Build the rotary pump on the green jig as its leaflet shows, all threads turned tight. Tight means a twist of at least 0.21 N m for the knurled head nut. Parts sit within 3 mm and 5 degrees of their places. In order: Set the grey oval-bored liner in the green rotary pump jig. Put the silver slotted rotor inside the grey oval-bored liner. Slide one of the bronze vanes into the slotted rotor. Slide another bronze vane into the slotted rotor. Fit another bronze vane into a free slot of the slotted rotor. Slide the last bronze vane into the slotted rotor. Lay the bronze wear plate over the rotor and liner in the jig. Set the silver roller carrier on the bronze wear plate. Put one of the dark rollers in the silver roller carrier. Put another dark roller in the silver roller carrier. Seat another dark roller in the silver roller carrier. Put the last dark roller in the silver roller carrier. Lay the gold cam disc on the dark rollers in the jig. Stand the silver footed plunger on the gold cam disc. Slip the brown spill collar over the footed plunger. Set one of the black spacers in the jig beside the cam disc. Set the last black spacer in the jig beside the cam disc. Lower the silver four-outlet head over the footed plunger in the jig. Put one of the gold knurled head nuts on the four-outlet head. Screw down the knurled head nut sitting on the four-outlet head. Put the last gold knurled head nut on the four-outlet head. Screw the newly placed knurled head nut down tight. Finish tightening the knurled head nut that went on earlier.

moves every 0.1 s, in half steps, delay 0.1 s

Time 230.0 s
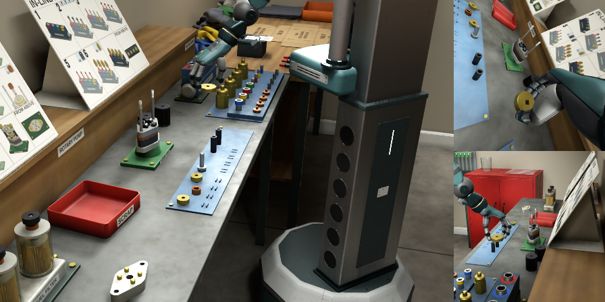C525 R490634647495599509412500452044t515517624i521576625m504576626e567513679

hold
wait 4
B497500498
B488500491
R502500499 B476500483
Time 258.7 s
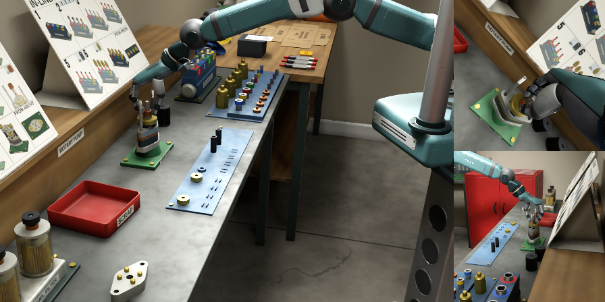C525 R452635595497600501401497512016t515531624i521562625m504562625e566558584

Rt500493500i500507500m500506500
Rt500496500i500503500
hold
R500490500
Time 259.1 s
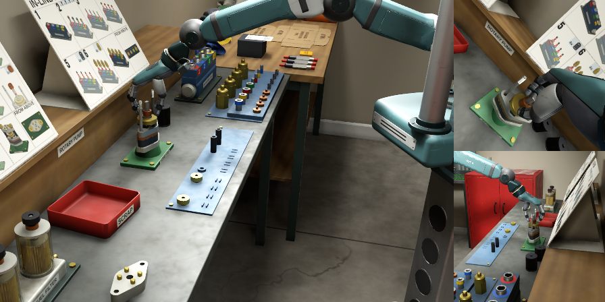C525 R452635595497600501401497512031t515524624i521570625m504570625e566558584

R500472500
R502450499t501503500m500499500
R506428500t501507499i500497500m500498500
R522422498t500503500i500499500m500499500
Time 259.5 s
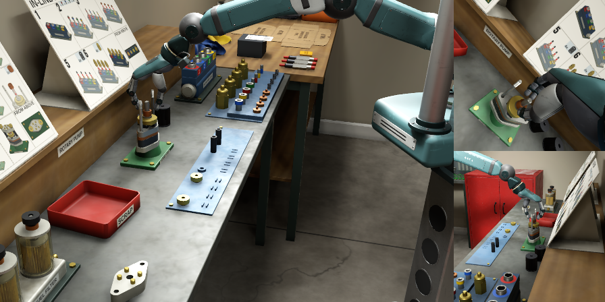C525 R452630595497600501401497512030t515525624i521569625m504570625e567556584

R548430495t500498500m500499500
R572462490
R585504490
R583534491
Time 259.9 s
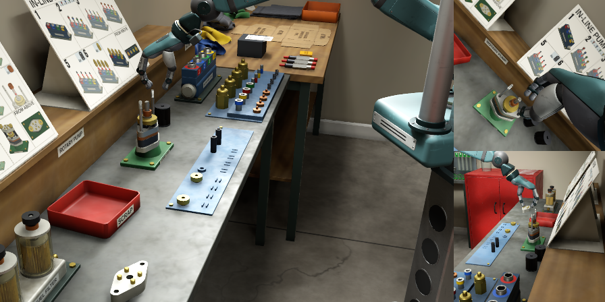C525 R461617594497600501401496512027t515526624i521568625m504568625e576541583

R573542492
R556534492
R540526495
R524516497
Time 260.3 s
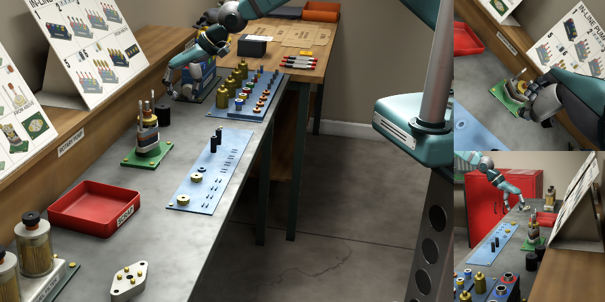C525 R476624593497600502401496512028t515525624i521568625m504568625e584530582

R512508499
hold
hold
hold
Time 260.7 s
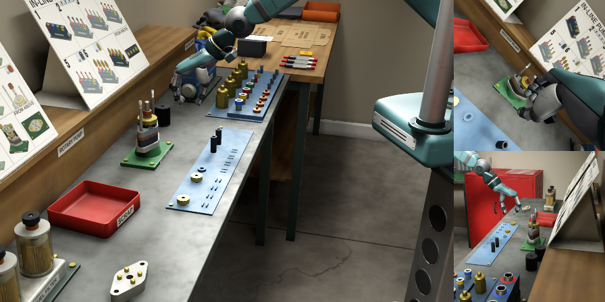C525 R479626592497600502401497512028t515525624i521568625m504568625e585529582

B504500500
B516500500
B533500500
B546500500
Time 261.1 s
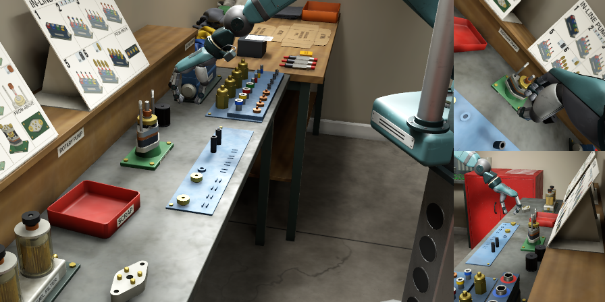C525 R478626595497600502401497512028t515525624i521568625m504568625e584529584

B551500500
B547500500
B537500500
B521500500
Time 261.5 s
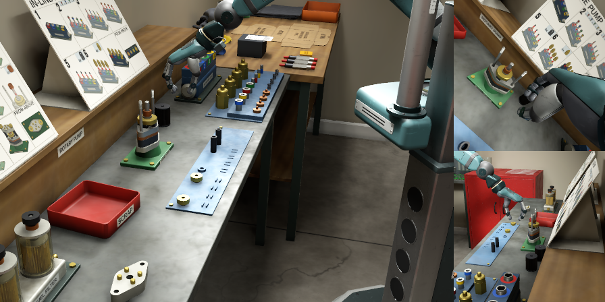C525 R472626616497600501401497512028t515525624i521568625m504568625e579529603

hold
hold
hold
hold
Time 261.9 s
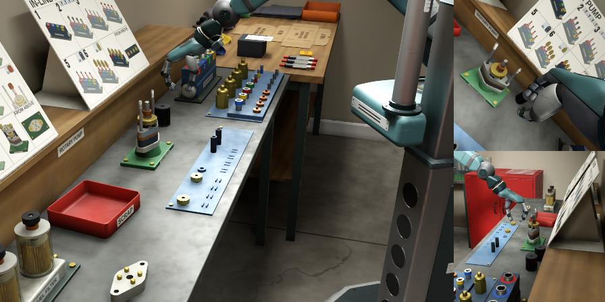C525 R471626618497600502401497512028t515525624i521568625m504568625e577529608

hold
hold
R504502499
R515512500
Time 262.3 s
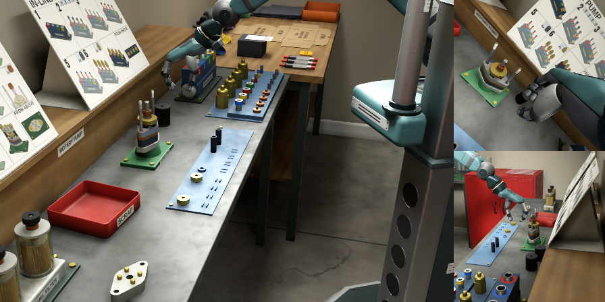C525 R471626618497600502401497512028t515525624i521568625m504568625e577529608

R529524498
R546540495499502498500
R560554493
R571564492499502496500
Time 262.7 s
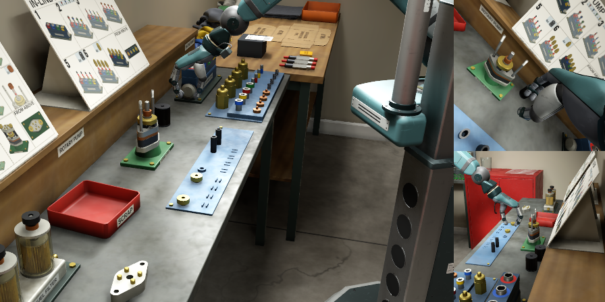C525 R478632618498600501401498512028t515525624i521568625m504568625e578528608

R575566493
R569562493499502498500
R557552494499502498500
R543538496
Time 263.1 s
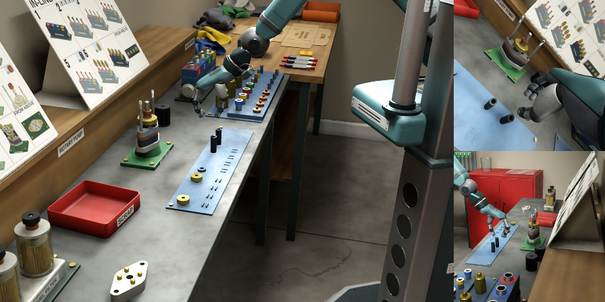C525 R492644617499600501401499513028t515525624i521568625m504568625e580526608

R530526498499502498500
R516514498
hold
hold
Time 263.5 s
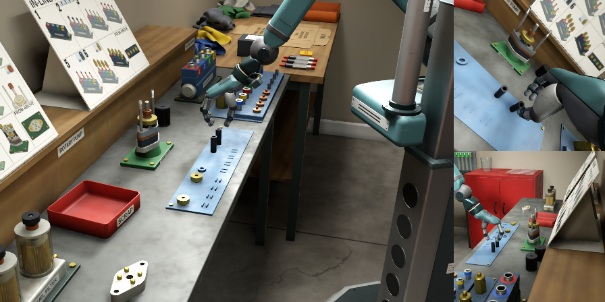C525 R498650616500600500401500514028t515525624i521568625m504568625e580527608

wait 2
R501508502
R501518502
R500522500
R500522500
